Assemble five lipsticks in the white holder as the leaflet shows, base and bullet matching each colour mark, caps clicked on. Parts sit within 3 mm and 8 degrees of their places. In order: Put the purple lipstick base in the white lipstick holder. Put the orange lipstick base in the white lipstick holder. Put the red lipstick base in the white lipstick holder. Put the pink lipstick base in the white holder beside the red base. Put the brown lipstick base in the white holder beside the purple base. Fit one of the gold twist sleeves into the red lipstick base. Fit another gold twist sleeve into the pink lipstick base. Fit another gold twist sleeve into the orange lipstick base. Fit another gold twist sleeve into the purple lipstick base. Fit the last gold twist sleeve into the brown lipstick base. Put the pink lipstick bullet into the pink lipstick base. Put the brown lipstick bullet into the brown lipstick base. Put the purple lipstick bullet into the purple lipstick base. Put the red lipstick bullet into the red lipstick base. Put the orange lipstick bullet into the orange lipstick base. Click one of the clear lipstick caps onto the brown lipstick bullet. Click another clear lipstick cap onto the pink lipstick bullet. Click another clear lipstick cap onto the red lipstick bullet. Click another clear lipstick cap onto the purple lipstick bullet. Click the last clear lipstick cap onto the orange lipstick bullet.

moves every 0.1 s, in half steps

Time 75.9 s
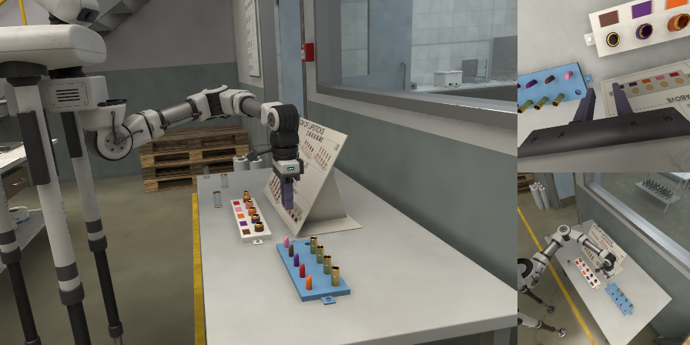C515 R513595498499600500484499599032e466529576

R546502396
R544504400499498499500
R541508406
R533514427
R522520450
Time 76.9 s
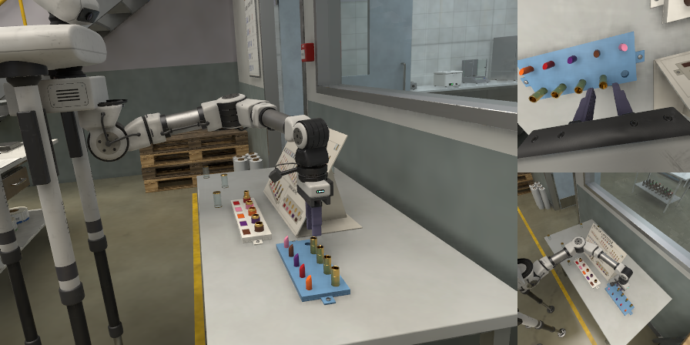C515 R525601470500600500483500599032e478534548

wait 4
R501500501
hold
hold
hold
R500506500
R497512500
R497518500
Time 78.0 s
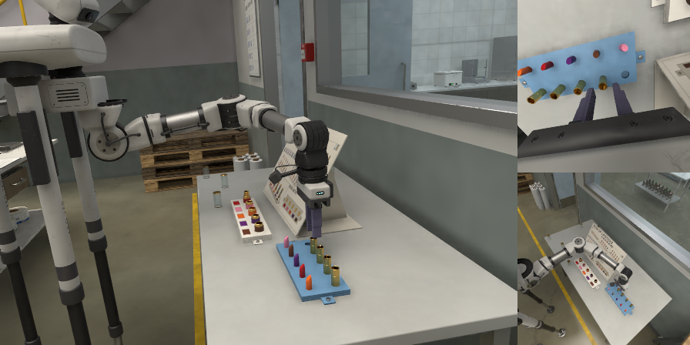C515 R525602470500600500483500599032e478535549

R500522500
R500522500
R500522500
R500516500
R500510500
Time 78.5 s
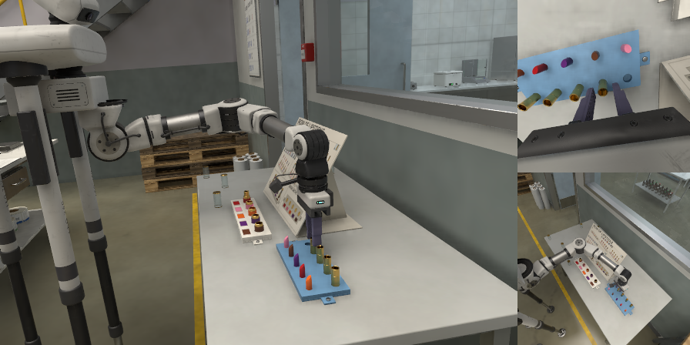C515 R525607470500600500483500599032e479537549

R500504500
hold
R500500500500500500468
hold
hold
hold
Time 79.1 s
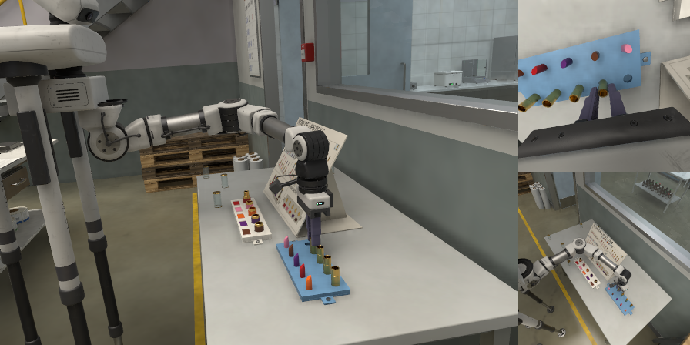C515 R525608470500600500483500599017e479538549

hold
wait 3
R500486500
R498472504
R487466525
R475470550
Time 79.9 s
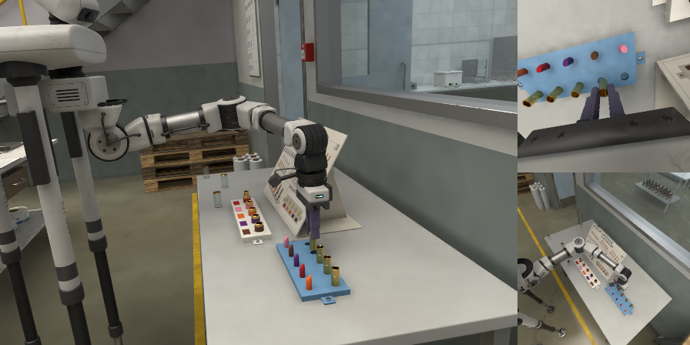C515 R524603472500600500483500599016e478535551

R464474576
R456478591
R451484598
R451486598
R451488598
